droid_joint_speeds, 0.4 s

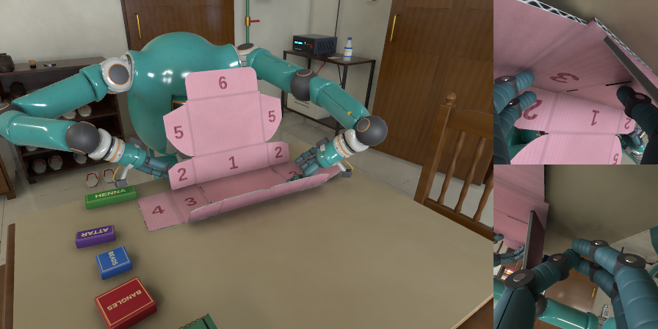R joints 50 80 -18 114 -56 63 1, 437 -172 46, -6 80 -59, -88 -32 -35, 0, tips 0 -4 144, 12 4 146, -12 4 146. L joints 114 36 -90 21 -41 115 -35, 572 151 33, -61 -43 -66, 63 -77 -8, 87, tips 0 53 145, 12 -51 147, -12 -51 147. Torso joints 318. Base. Camera 1234 -331 475, -80 39 -46, 44 90 0

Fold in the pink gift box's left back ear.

[0.55, -0.33, -0.20, -0.39, -0.27, 0.31, -0.42, 1.00, 0.000, 0.000, 0.000, 0.000, 0.000, 0.000, 0.000, 0.000, 0.000, 0.00, 0.02, 0.00, 0.05, 0.00, -0.02, 0.02, 0.28, 0.000, 0.000, 0.000, 0.000, 0.000, 0.000, 0.000, 0.000, 0.000, 0.000, 0.000, 0.000, 0.000]
